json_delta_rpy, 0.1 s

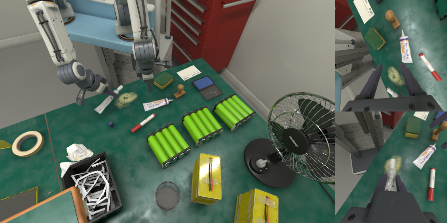R 540 182 838, -45 17 -88, 34 94 0, 26. L 468 332 886, -31 -10 -94, 84 43 -32, 51. Camera 971 535 1456, -55 -12 -83, -27 96 4

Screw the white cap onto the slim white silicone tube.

{"right": {"position": {"x": -5.0, "y": -4.1, "z": -12.7}, "rotation": {"roll": -0.1, "pitch": -1.4, "yaw": 2.0}, "grip": 0.22}, "left": {"position": {"x": -1.6, "y": 9.3, "z": -4.9}, "rotation": {"roll": 4.0, "pitch": -0.2, "yaw": 0.3}, "grip": 0.67}}
